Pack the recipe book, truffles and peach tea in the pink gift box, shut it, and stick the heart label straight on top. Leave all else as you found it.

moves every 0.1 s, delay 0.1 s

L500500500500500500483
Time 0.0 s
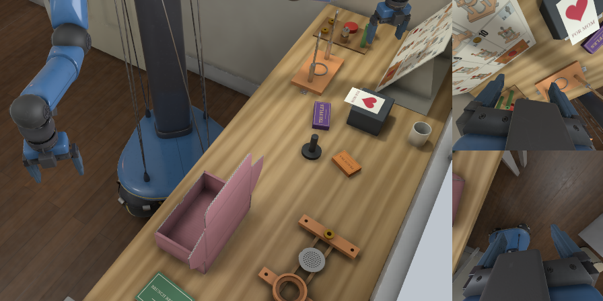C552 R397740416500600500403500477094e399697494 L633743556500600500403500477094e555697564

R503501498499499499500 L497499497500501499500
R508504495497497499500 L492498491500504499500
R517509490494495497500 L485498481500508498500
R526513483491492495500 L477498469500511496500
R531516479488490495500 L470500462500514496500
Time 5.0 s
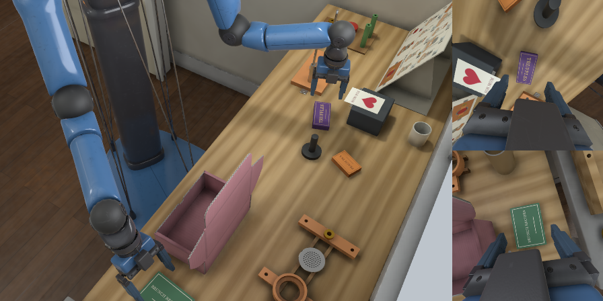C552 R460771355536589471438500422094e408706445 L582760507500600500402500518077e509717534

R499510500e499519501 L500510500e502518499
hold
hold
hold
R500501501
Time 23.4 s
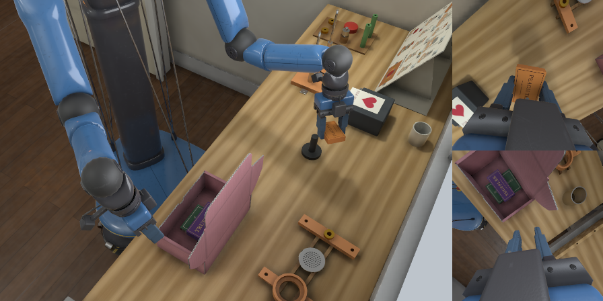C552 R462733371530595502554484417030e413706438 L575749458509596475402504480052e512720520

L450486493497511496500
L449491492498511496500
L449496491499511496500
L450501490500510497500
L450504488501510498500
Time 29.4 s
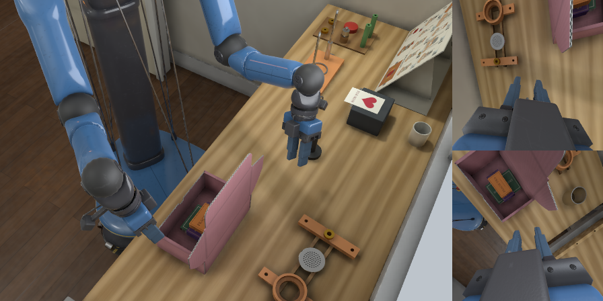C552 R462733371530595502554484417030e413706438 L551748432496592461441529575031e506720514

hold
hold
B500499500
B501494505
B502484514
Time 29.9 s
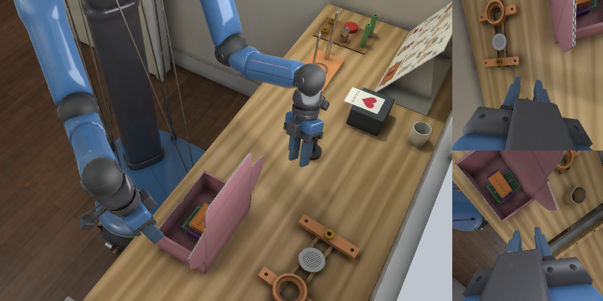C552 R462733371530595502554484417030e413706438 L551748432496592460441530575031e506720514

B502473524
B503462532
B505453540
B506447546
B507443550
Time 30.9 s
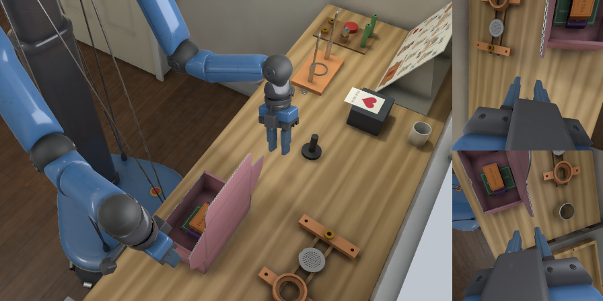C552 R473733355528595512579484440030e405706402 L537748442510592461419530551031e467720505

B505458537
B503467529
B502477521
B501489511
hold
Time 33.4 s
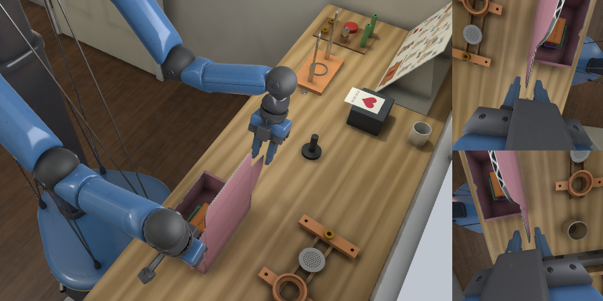C552 R483743363515596523585500447030e410703393 L525743430485596477415500553031e470709486

R506500510 L493500487
R503500505 L496500493
hold
hold
R499499500500500500493 L500500500499500500493
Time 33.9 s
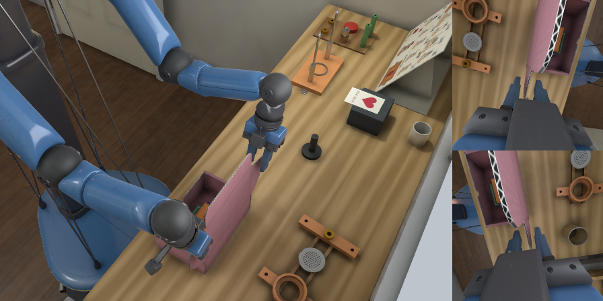C552 R486743366515596523585500447030e411704395 L522743425486596477415500553031e468709484

hold
hold
hold
L500499501500500500493
R500500500500500500493
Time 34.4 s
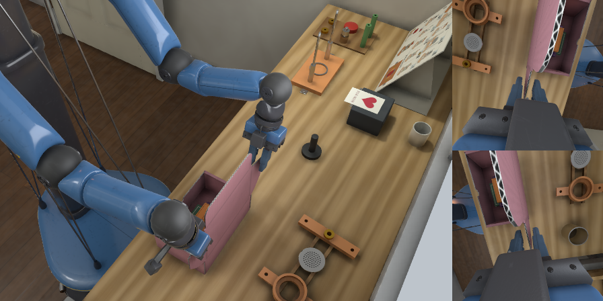C552 R485743366515596523585500447023e411704395 L522743425486596476415501553017e468709484

L499499500500500500493
R500499500500500500494
L500500500500500500497
R500500501500500500497
R500500501 L500500500500500500497
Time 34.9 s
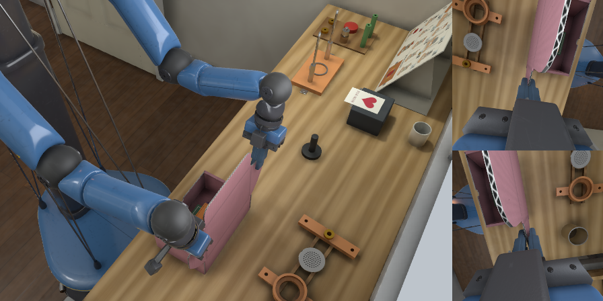C552 R486743366515596523585500447004e411704395 L522743425486596476415500553004e468709484

R500500500500500500497
hold
R499499501500502500500 L499499501500498500500
R498499501500506500500 L498499501500494500500
R497499502500511500500 L497499501500490500504
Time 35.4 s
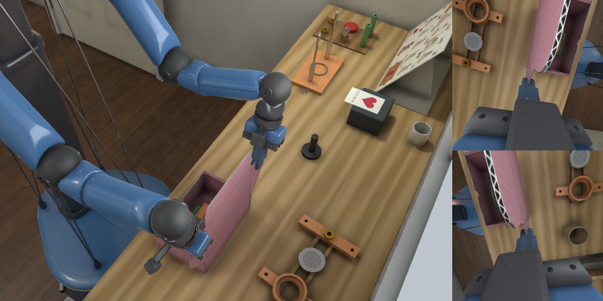C552 R485743366516596523582500443002e411704396 L522743425487596475413500549002e467710484

R496499503500514500504 L496499502500486500500
R496499504500516500500 L495500502500483500500
R496500504500518500500 L495500502501482500500
R497500504500519500500 L495500502501482500500
R497499504500518501500 L495500501501481500500
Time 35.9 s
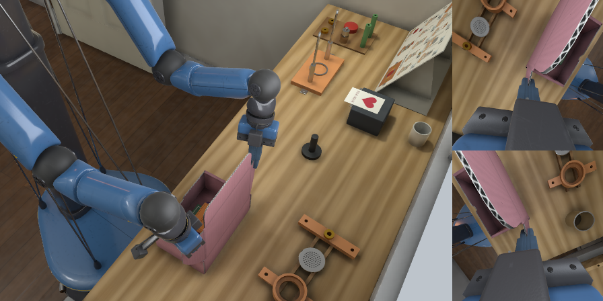C552 R484743368522596517563499423002e407709399 L520743426494596472403501523002e463713487

R497499504500518501500 L495499501501481500500
R498500504500519500500 L495499500500482500500
R498500505500519500500 L495500500500482500500
R498499505500518500500 L495500500500482500500
R498500505500518500500 L495500500501482500500
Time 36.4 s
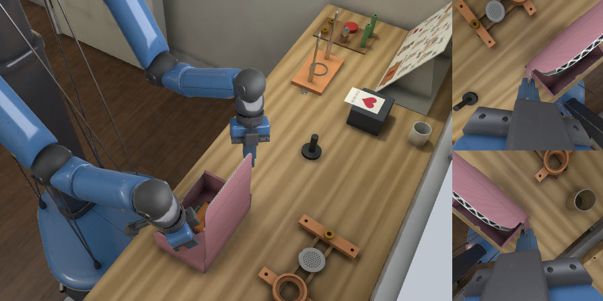C552 R482743370526596509532500405002e403713403 L517743426504596472401500488002e458717489

R498499505500518500500 L495499499501482500500
R499499505500518500500 L495500499500481500500
R500500505500518500500 L495500499500481500500
R499500505500518500500 L495499498501482501500
R499499505500518501500 L496499498501482501500
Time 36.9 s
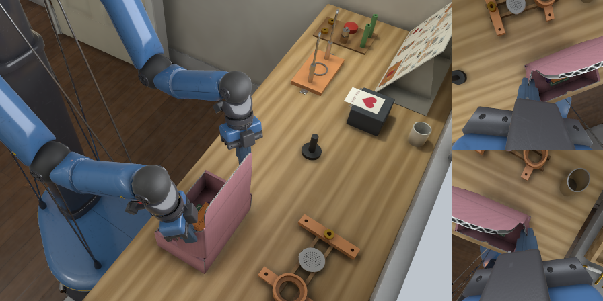C552 R482743373528596499498500400002e400716408 L514743425513596475411500454002e453719490

R501499505500518500500 L496500498500482500500
R501500505500519500500 L496500497500482500500
R500500505500519499500 L495500497500482500500
R499500505499518498500 L495500498499482499500
R499501506498517497500 L494501499498482497500
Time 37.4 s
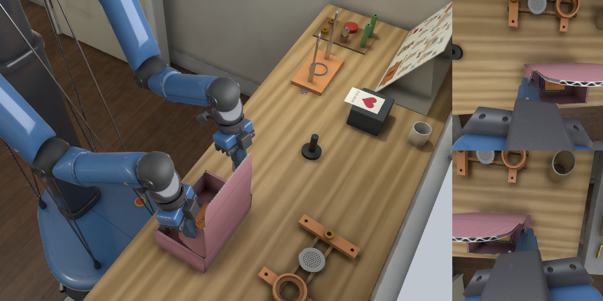C552 R482743376526596489463500407002e399717411 L512743424521596481432500426002e450719488

R497502507498517495500 L493502500497483496500
R493504508496514491500 L490504502494486493500
R490506509494511488500 L488506505492489489500
R488508509493506486500 L486508507491494487500
R487510508492502485500 L487509508491498486500
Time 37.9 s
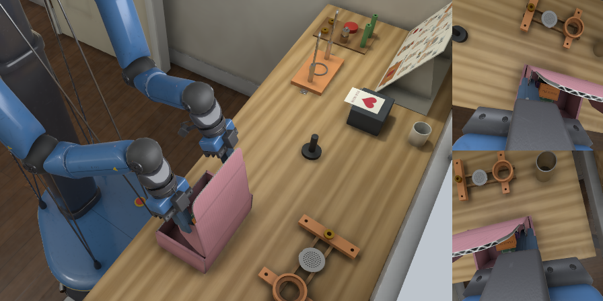C552 R479745381540587472441502420002e385724421 L506746425543587476454498411002e437725498

R487511507491501485500 L487510508491499486500
R487512507491500485500 L488511508491499485500
R487513506491499485500 L489512508492500485500
R488514506490499486500 L490513508492501485500
R489515505490499486500 L491514507492501484500
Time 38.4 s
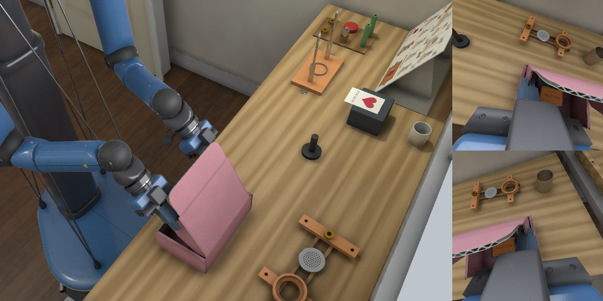C552 R473751384561568459442504419002e364728428 L500751429564568463453496412002e424728515

R489516504490499486500 L492514507493501484500
R490516504489498486500 L493514507493502484500
R490517503489498486500 L495515506493502484500
R492516502490499488500 L496514505494501486500
R494514501491499490500 L497513505495501488500
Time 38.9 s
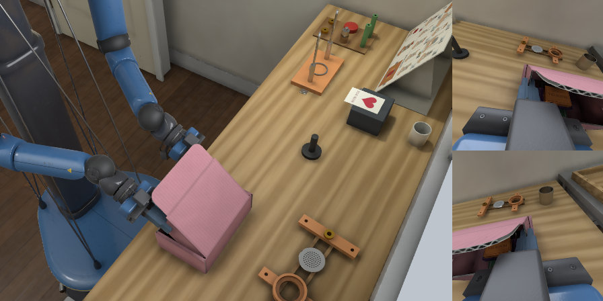C552 R468759387578539451446502416002e346727433 L496759432578539452448499415002e416727531

R495512500492499492500 L498511504496501490500
R496510500495499494500 L498509502497500493500
R497507500497499497522 L499505501498500496522
R498504500499500499500
hold
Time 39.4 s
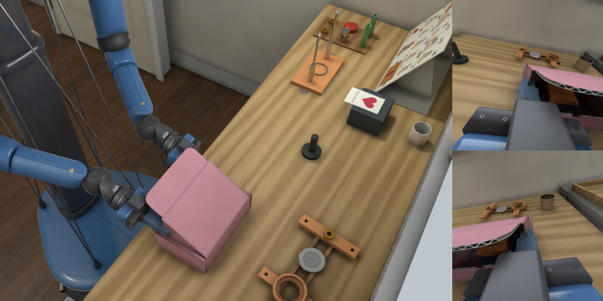C552 R467763387583524449448498414002e343727433 L495764433582524448446502416002e415726533

hold
hold
hold
hold
hold
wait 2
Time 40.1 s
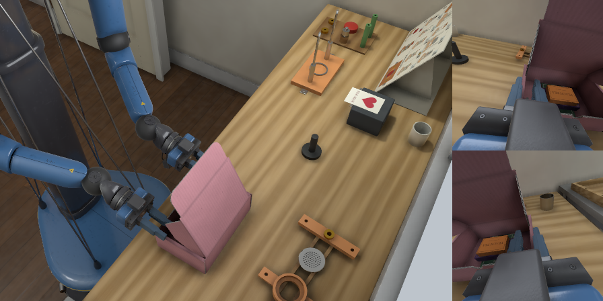C552 R466763387583524449448499415024e343727433 L495763433582524448446501416024e415726533

R494498504 L494498504
R487496509499500500506 L488496508500500500506
R483493513497498502500 L482493511
R482491517495496504500 L479488513499501502500
R486489521492493507500 L481479511498503504500
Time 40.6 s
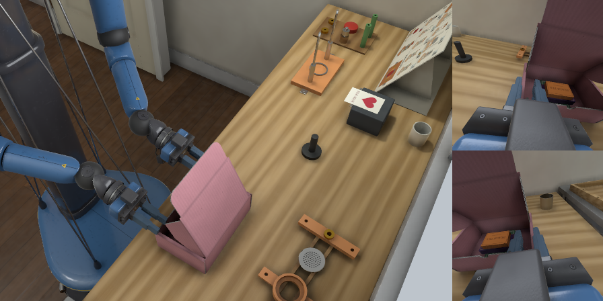C552 R460761393583525451450493413028e334725433 L488760438581525448446500416030e414724541

R491487522489491510500 L486469508497505506500
R496485523489491511500 L492460505496506508500
R498484523489491511500 L497454502496506509500
R499484521489490511500 L501452499497506509500
R501483520490490511500 L505452497497506508500
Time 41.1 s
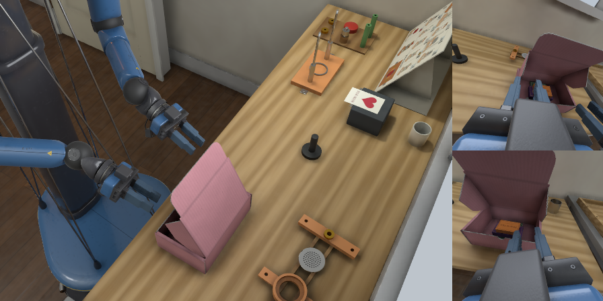C552 R457753405585533459470467410030e327723430 L484738440571534438439486422030e408721549

R503482519490491511500 L509452494497507508500
R505481518490491512500 L512454492498507509500
R507480517490490513500 L516458489499507509500
R509479516491489513500 L520464487499507509500
R511479514492489513500 L523475486499507508500
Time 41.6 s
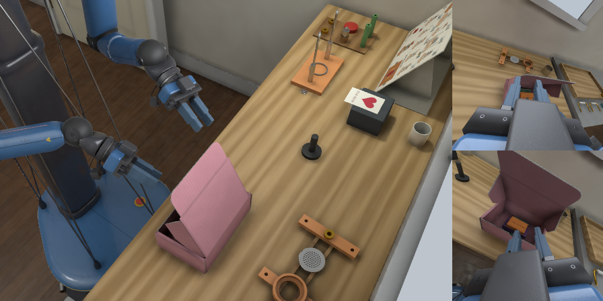C552 R460742415583546468497447415030e332724427 L491714435556542429433473431030e411727530

R513479513493489513500 L525486485500506507500
R514479511493488513500 L526498484501505507500
R515479508494488513500 L527508484501504507500
R516480505495488512500 L528521483502505509500
R518481504495488512500 L528532482502506510500
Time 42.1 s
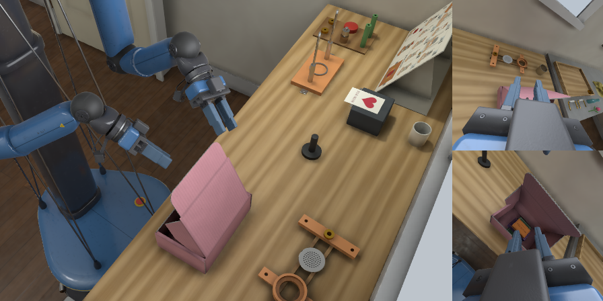C552 R467731420576561478526441424030e347727429 L505713427544549424431465437030e425728515

R519482502495487513500 L526539482503506511500
R520483500496487513500 L522543484504506512500
R520484498496487512500 L519545486505506512500
R520486497497487512500 L516547487505506512500
R521489497497487512500 L514547488506506513500
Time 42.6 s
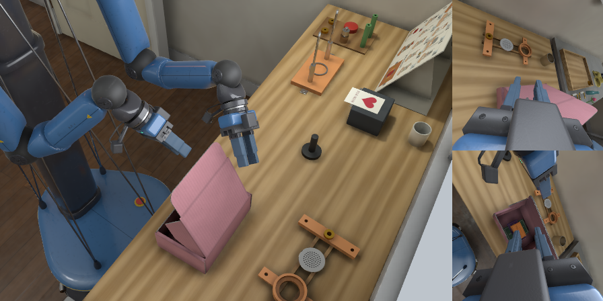C552 R478722421564577490557445439030e375727429 L518736418522562424432454443030e440726505

R520491496497487510500 L512548489506505513500
R516494496498490507500 L510549490506505513500
R510497498499494505500 L508549491507505513500
R504499499 L505547491507504513500
L502544491507504512500
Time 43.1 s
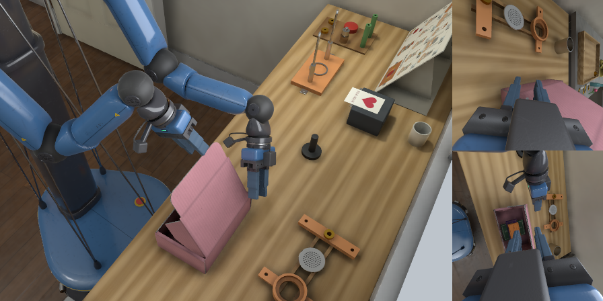C552 R486718419552585498575453453030e395721426 L524764412497573431439444443030e456720496

L498533494506503509500
L496520497504501506500
L496510499
hold
L499500501500500500500
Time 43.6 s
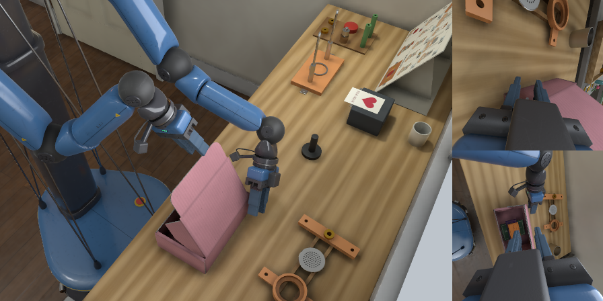C552 R486719419552585498575453453030e395721426 L523776409485576437445441441030e466712488

hold
R501500500
R504504499
R507508499500499501500
R510514500
R512518500
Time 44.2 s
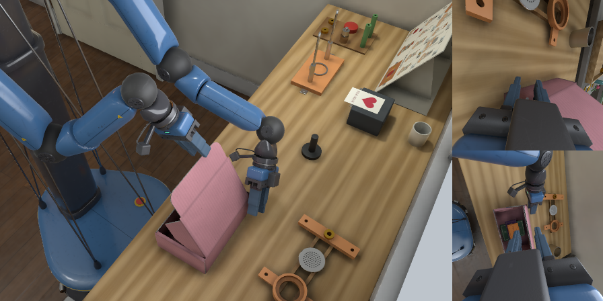C552 R488720419552586498575453454030e396721426 L523776409485576437445441441030e466712488

R510517500
R507512500
R503506500
R501502500
hold
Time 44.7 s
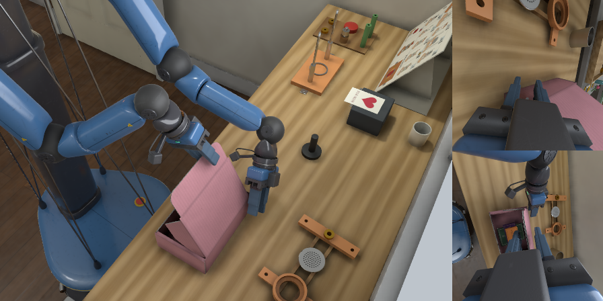C552 R493728418552586498576454454030e395721426 L523776409485576437445441441030e466712488

R500499500500500500493
hold
hold
hold
R499500500500500500493
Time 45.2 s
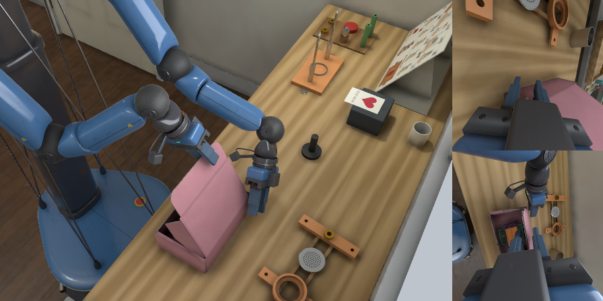C552 R493728418552586498576454454023e395721426 L523776409485576437445441441030e466712488

hold
R500500500500500500494
R500499500
R500499500500500500497
hold
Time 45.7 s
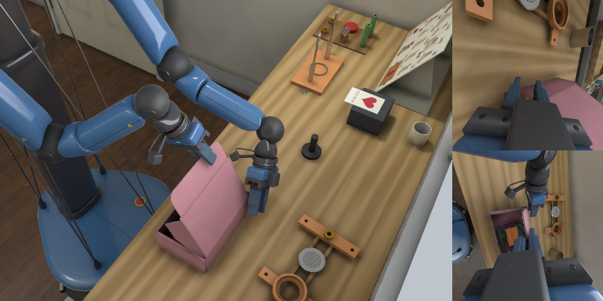C552 R493728418552586498576454454007e395721426 L523776409485576437445441441030e466712488

R500500500500500499497
hold
hold
R499501501499500498500
R498502502497500496500
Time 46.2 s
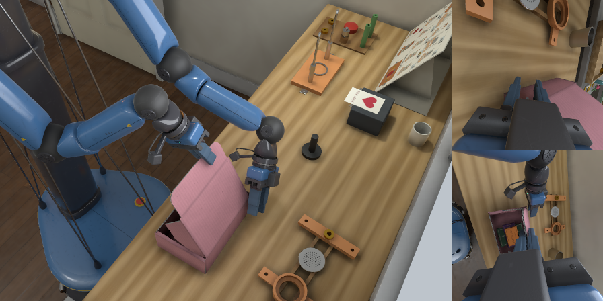C552 R493728418553585498575453454006e395721426 L523776409485576437445441441030e466712488

R496503503495500492500
R493505504492500488500
R493506505491500485500
R493507504490500484500
R494507504490500484500
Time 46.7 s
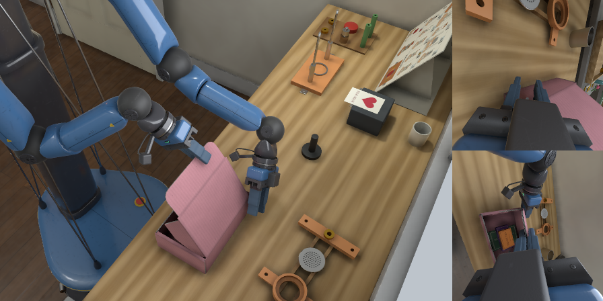C552 R489730421571569486561430462006e377727429 L523776409485576437445441441030e466712488

R494508503490500484500
R495508503489500484500
R495508503489500484500
R495507503490500483500
R495507502489500483500
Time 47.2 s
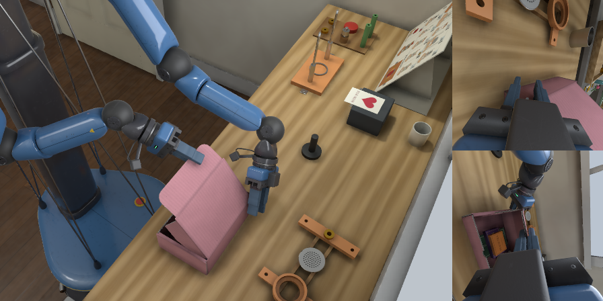C552 R486734422586545476539411475006e360728430 L523776409485576437445441441030e466712488

R495507503489500483500
R496507503490500484500
R497507502491500485500
R497506502491500487500
R498505501492500488500
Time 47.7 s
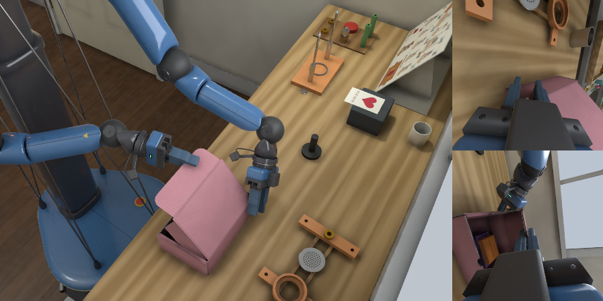C552 R484739424595514471512401493006e350728428 L523776409485576437445441441030e466712488

R498505501492500487500 L498500501
R498505501492500487500 L496500502
R498505501492500487500 L494499503
R499506500492500486500 L493499504500501501500
R500506500491500485500 L493500503
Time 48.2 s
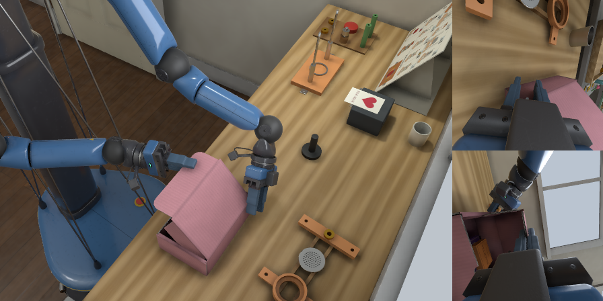C552 R482743425595484472486401509006e352728428 L521776410485576437445441441030e465714490

R501507500491500485500
R501506500492500487500 L497501501
R501504500494500490500
R502503499497501494514
R503505498499501497500
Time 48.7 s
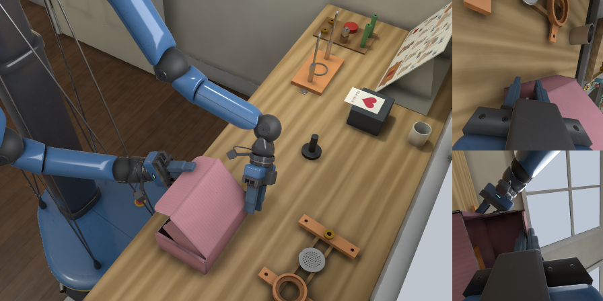C552 R482746425589462476467408521006e360728430 L521776410485576437445440442030e464714490

R504507497500500500534 L498501501
R504510497501500503500
R504513497503501505500
R503508497504501505500
R501505498504500506500
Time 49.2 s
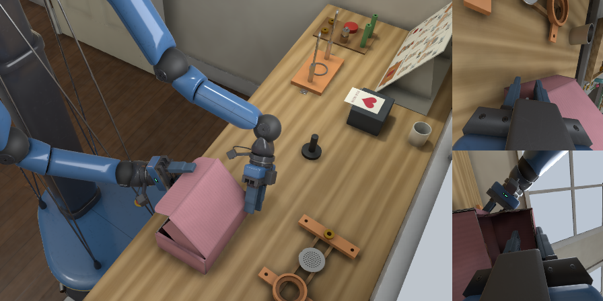C552 R483751424590465474469407519040e364728430 L521776411485576437445440442030e464714490

R499506499506500510500
R499509499508501514500
R499509499510501515500
R498508500510500516500
R498507500510500516500
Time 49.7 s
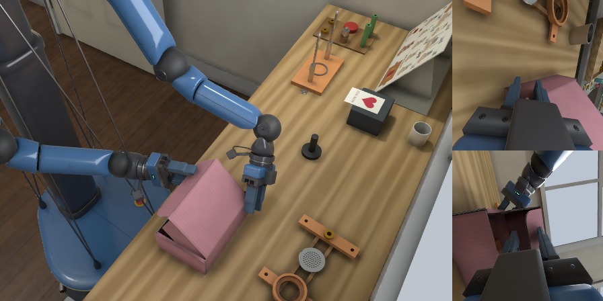C552 R483755425595489471490401507041e356728429 L521776411485576437445440442030e464714490

R499506500510501516500
R499504499509501515500
R499503499509500514500
R500503499509500514500
R500502499509500514500
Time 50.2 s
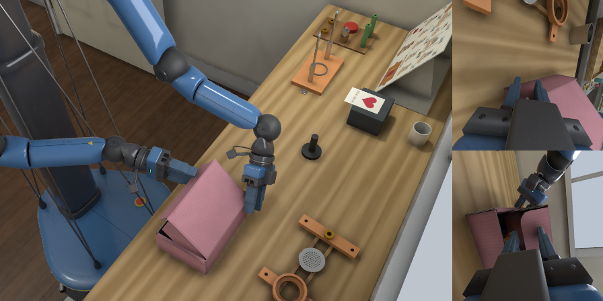C552 R482757425594520472517402490040e350728428 L520776411485576437445440442030e464714490

R500502499509500515500
R500502499510500516500
R501500500510500516500
R500500500510500516500
R500500501510500516500
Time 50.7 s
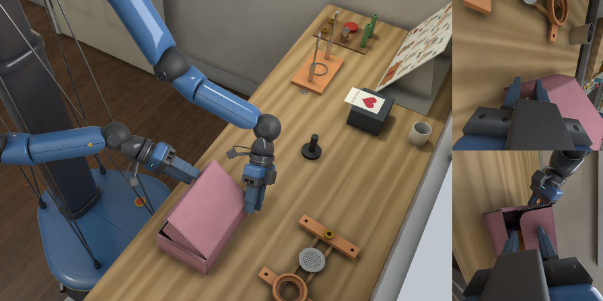C552 R481757425583552478545415472040e353728429 L520776411485576437445440442030e464714490

R500501501509500516500
R499503502508499513500
R498508502506499509500
R497514503503499505500
R496519503
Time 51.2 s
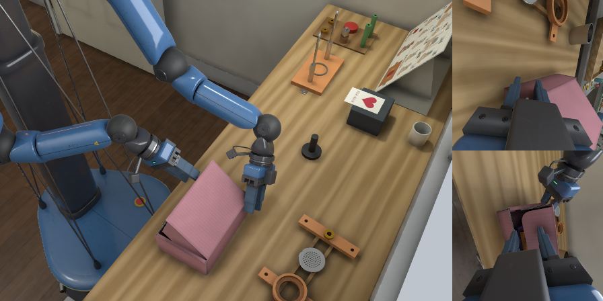C552 R479759427572568486560429463040e358728429 L520776411485576437445440442030e464714490

R496522504500500500500
R496523504499500499500
R496520504
R497517503500499500500
R499511502
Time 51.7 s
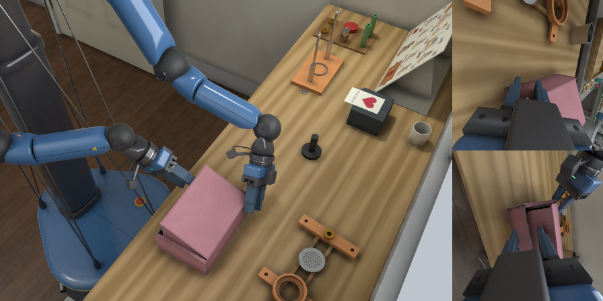C552 R476769428573567485559428463040e354728429 L520776411485576437445440442030e464714490

R500505501
hold
hold
R499496502
R495491504501500501493 L500501501
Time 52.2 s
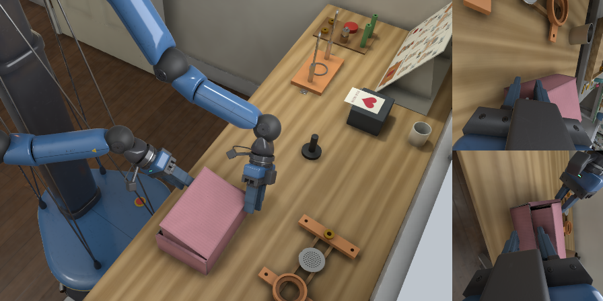C552 R475770429573567485559428464040e353728429 L520776411485576437445440442030e464714490

R495484502501501505500 L503496503
R496478498501502509500 L508490505500500500525
R500473493501503512500 L512486508499498500500
R504472488501504514493 L513486513499495500500
R508474483500504514500 L517484523498490500500
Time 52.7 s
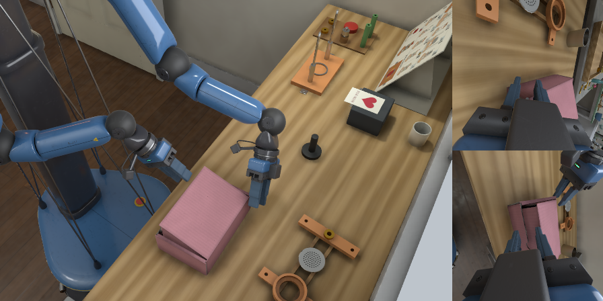C552 R474759427562577484567438460028e358728429 L524772414486575436446440441030e465714491

R512480480500504513493 L522482532497485500500
R515488478500504512500 L525482539496483500500
R516496477499503511494 L526483541496483500500
R514504481499503509500 L527486541496483500500
R510511487499503507500 L527488541496482500500
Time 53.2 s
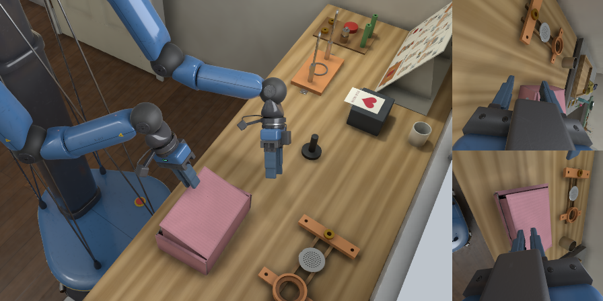C552 R482752416541589480577454455014e380726429 L537762433505571430465436432055e460719502

R504516494499502504500 L527490541496482500500
R499519499 L527491542496482500500
R496520502 L527492542496482500500
R495520502 L527493541496483499500
R497518502 L527495540496483500500
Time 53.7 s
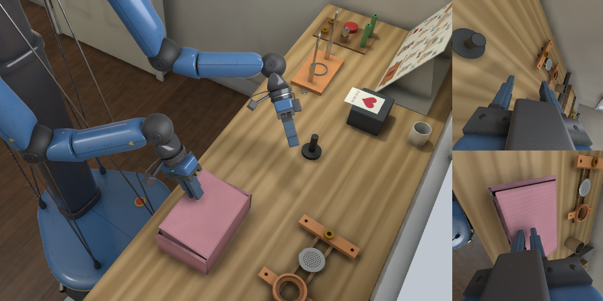C552 R482763414537591478578458454014e382725429 L554757459532565431492429430055e457722511

R498515501 L527497541496482500500
R499512501 L527498541496482500500
R499509500 L526499541497482500500
L526499540497482500500
R499500500 L526501540496482499500
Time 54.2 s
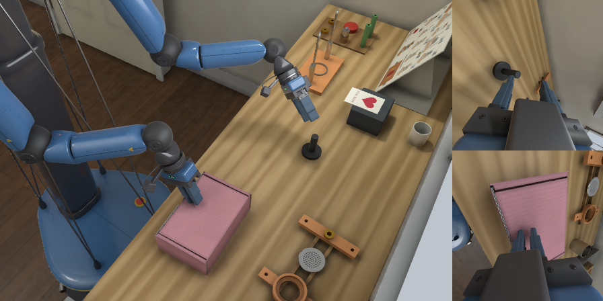C552 R482769414537591478578457454014e381726429 L569756482554560441516424436055e458721516

R499494500 L527502539496482499500
R500486500500500500540 L526502539496482500500
R498480497502505499540 L525503539497483500500
R493478494504512497540 L525505539497482500500
R487480489506515496540 L526504539496482500500
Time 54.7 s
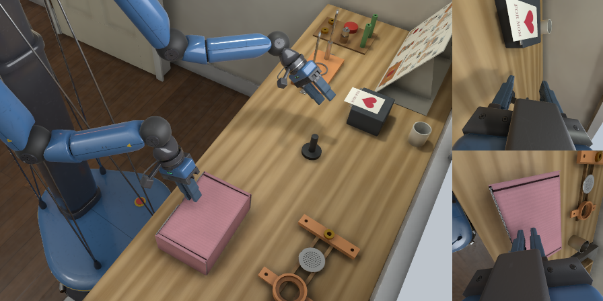C552 R481762413536591478574458448014e381726429 L583757501570557456533420449055e462720520

R482483485506516496540 L525504538496482500500
R479487483506516496537 L524504537497483500500
R478490482506516496500 L521504534497484500500
R477493481506516497500 L515502525498488500500
R477494481506516497500 L510501515499493500500
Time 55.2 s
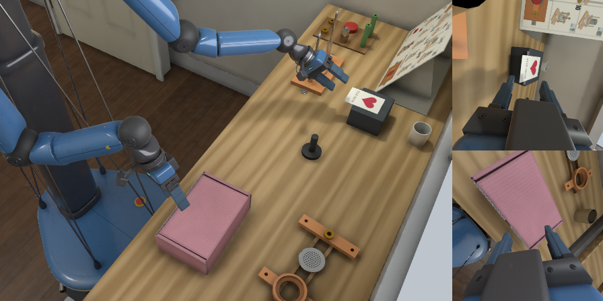C552 R470754405537590478551460424070e374727428 L596760521581554476546417468055e470715523

R477495481506516496500 L505500507
R477496481505516496500 L501500502500499500500
R476496481505516496500
R476496481506516497500
R477497481506516497500
